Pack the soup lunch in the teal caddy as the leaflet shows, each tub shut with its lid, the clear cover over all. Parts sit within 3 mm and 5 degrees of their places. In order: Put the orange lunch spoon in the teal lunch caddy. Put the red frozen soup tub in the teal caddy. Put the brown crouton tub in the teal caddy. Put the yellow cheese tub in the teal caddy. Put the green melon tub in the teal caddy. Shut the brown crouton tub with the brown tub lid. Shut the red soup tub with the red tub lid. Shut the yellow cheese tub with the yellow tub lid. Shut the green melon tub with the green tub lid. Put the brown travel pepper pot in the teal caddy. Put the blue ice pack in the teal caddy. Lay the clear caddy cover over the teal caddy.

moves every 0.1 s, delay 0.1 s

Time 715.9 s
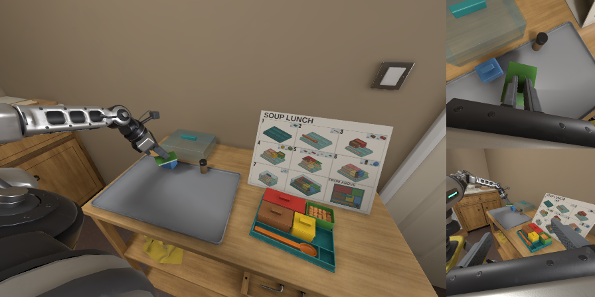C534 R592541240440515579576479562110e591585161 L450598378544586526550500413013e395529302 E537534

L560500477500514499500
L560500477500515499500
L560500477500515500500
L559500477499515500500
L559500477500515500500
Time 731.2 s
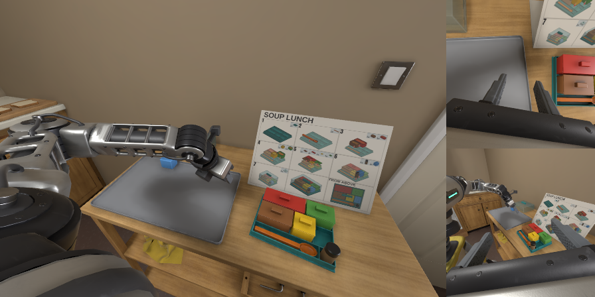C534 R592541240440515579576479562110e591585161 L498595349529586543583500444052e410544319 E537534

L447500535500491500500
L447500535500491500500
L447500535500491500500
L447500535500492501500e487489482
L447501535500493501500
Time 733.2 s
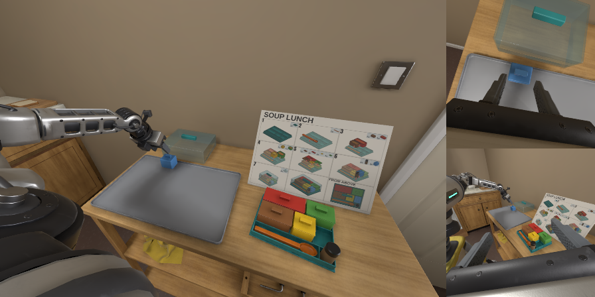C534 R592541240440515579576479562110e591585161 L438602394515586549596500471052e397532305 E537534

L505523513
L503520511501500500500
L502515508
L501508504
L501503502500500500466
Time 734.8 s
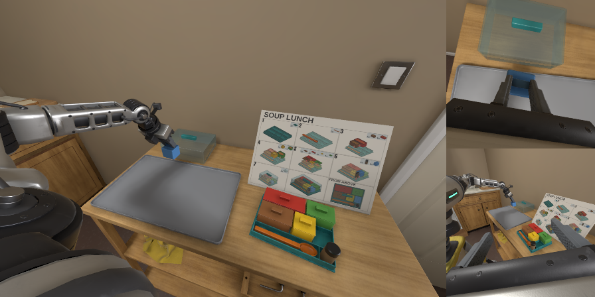C534 R592541240440515579576479562110e591585161 L449593394520586548592501460031e399534308 E537534

L556486466500519500500
L558494464500520499500
L558498464499521499500
L558500464499522500500
L558500464500523500500
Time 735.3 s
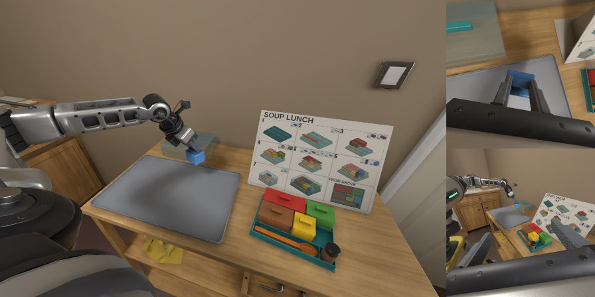C534 R592541240440515579576479562110e591585161 L479588375536586537571501430031e401535310 E537534

L558500463500524500500e520513521
L558500463500525500500e524513522
L557500463500525500500
L556501462499524500500
L556500463499524499500
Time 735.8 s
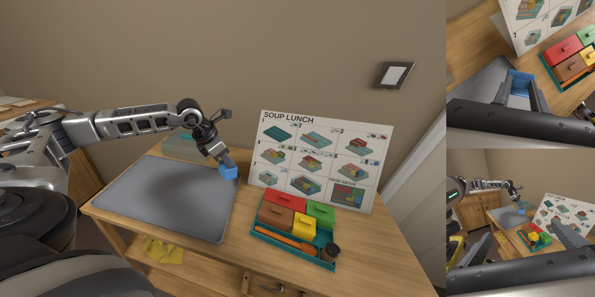C534 R592541240440515579576479562110e591585161 L509588355547586518534501406031e413543321 E537534

L556500463499524499500
L556500463500523500500
L556500463500522500500e552510518
L555500463500521500500e554507514
L554500463500520499500e556508509
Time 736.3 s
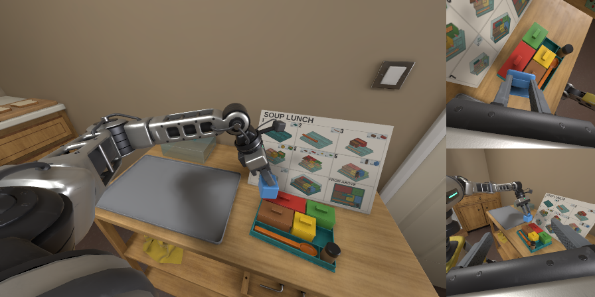C534 R592541240440515579576479562110e591585161 L539588335550586496491500400031e437551332 E537534

L554501463500518499500e557506505
L554502464500517500500
L551503466500514500500
L547506470500511499500
L533510479500507499500
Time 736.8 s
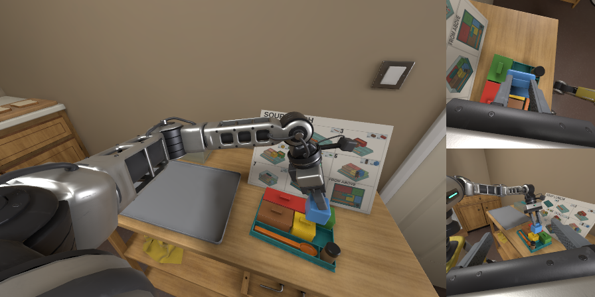C534 R592541240440515579576479562110e591585161 L567590316546586480461500408031e468554334 E537534

L518512489
L507509496
L502504499500500500500
hold
hold
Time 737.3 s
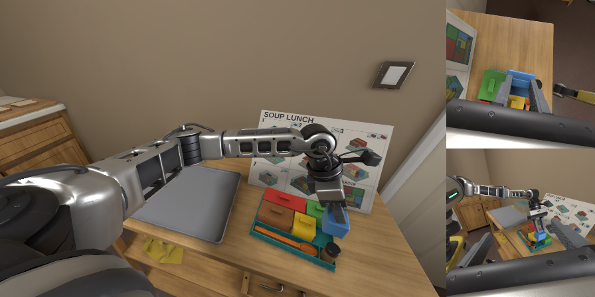C534 R592541240440515579576479562110e591585161 L575594311546586478457500410031e479556331 E537534

L498504501500500499500
L498510501
L498518500
L499524500
L500526500
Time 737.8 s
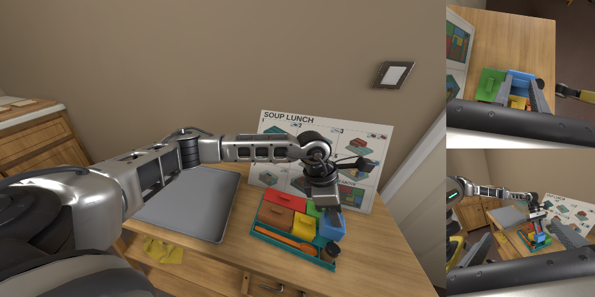C534 R592541240440515579576479562110e591585161 L574599311546586478456500410031e478558331 E537534

L500524500
L500519500
L500514500
L500511500
L500509500
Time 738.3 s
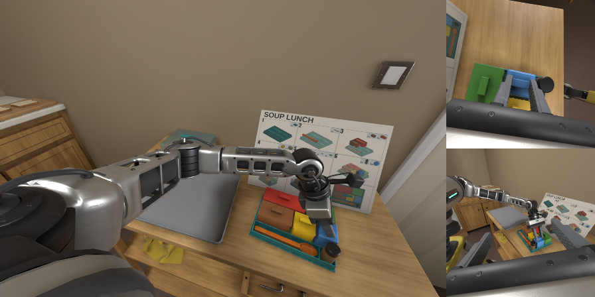C534 R592541240440515579576479562110e591585161 L575610311546586478457500410031e477563329 E537534

L500505500
hold
hold
L500501499500500500511
hold
hold
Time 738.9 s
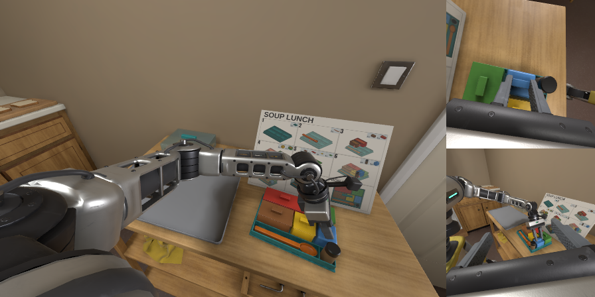C534 R592541240440515579576479562110e591585161 L575612311547586478457501410037e477564329 E537534

L500501500
L500495500
L500486500
L496472504500498500500
L490460510500495500500
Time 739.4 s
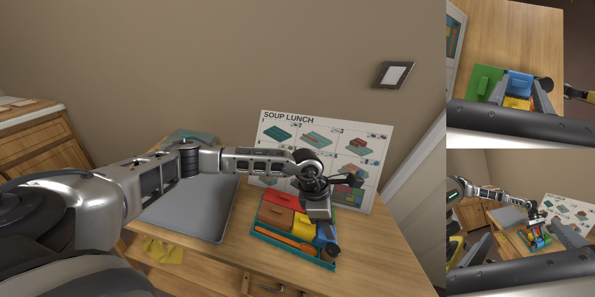C534 R592541240440515579576479562110e591585161 L574608311547586478457500410042e477563329 E537534

L479458521499491500500
L467466532499488500500
L458477541500485499500
L454486544500483499500
L452493546499481500500
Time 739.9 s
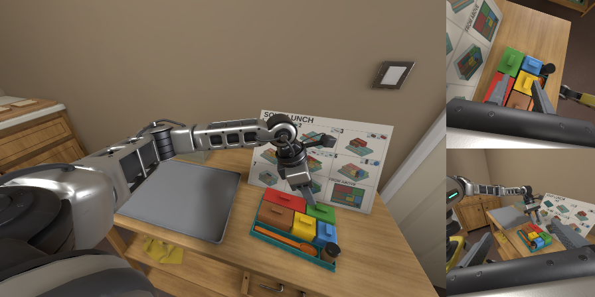C534 R592541240440515579576479562110e591585161 L559591327551585488477501403042e462555334 E537534

L452498546499480500500
L452500547500479500540
L451500547500477500540
L451500547500476499540
L451500547501476499521
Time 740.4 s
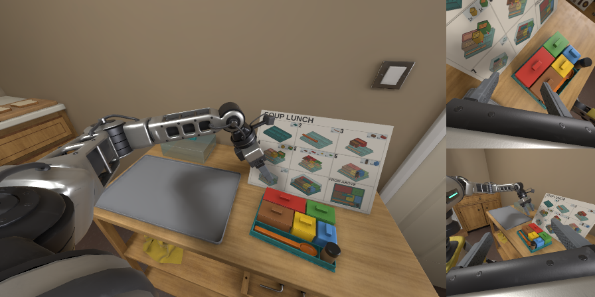C534 R592541240440515579576479562110e591585161 L533589352553585509517500401082e436551332 E537534

L451500547501476500500
L450501547500476500500e473488488
L450500547500476500500e477488489
L449500547501476500500
L449500547501477500500
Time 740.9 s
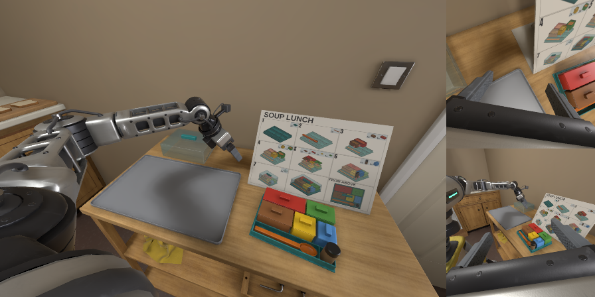C534 R592541240440515579576479562110e591585161 L506589377545584531558500418100e419546326 E537534

L449500547501477500500
L449500546501478499500
L449500545501479500500
L449501546501481500500
L451502546501483500500
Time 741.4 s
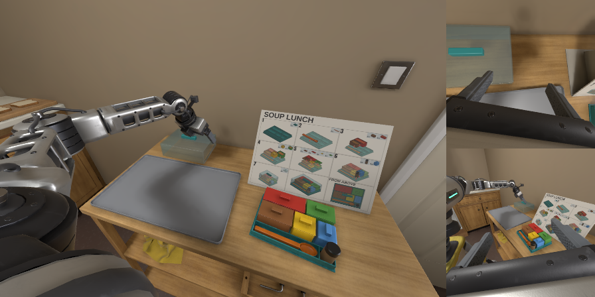C534 R592541240440515579576479562110e591585161 L479589402529583547585500448100e414544322 E537534

L453504544500485500500
L457506542500487500500
L469509535501491500500
L484512524501496501500
L495510513
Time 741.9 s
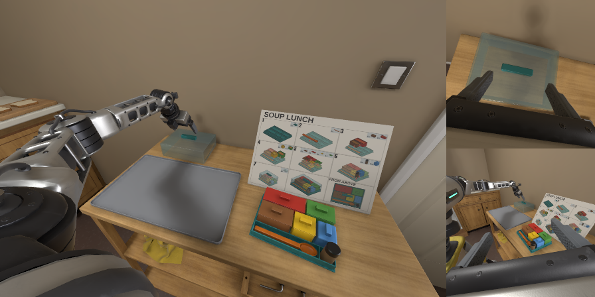C534 R592541240440515579576479562110e591585161 L457593423518583553595499469100e421546326 E537534

L500505505
hold
hold
L501501500500499500500
hold
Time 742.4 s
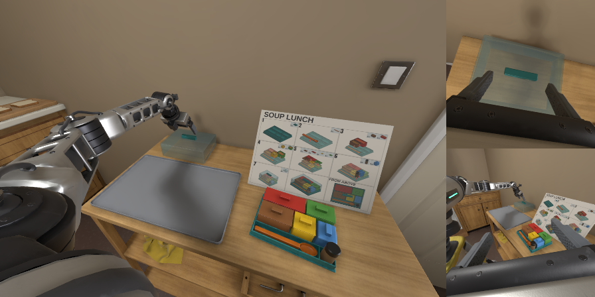C534 R592541240440515579576479562110e591585161 L457595426517583553595500469100e424548328 E537534

L502504502
L503511505
L505518508
L505523511
L504522511
